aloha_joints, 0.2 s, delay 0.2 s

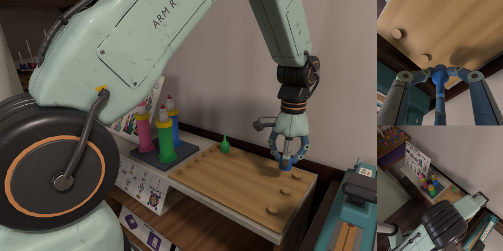R joints -3 36 97 -1 40 -26, 513 30 87, 1 0 -100, 87 49 0, 26, tips 0 -20 146, 19 12 145, -18 11 146. Torso joints 284. Base. Camera -22 -268 448, 52 75 -40, 81 -59 -5
[-0.057, 0.623, 1.687, -0.015, 0.698, -0.448, 0.19, 0.000, -0.020, 0.146, 0.019, 0.012, 0.145, -0.018, 0.011, 0.146, 0.284, 0.000, 0.000, 0.000]

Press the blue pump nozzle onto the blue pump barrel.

[-0.219, 0.522, 1.722, -0.033, 0.769, -0.266, 0.08, 0.000, -0.003, 0.138, -0.001, 0.000, 0.134, 0.002, -0.001, 0.134, 0.284, 0.000, 0.000, 0.000]
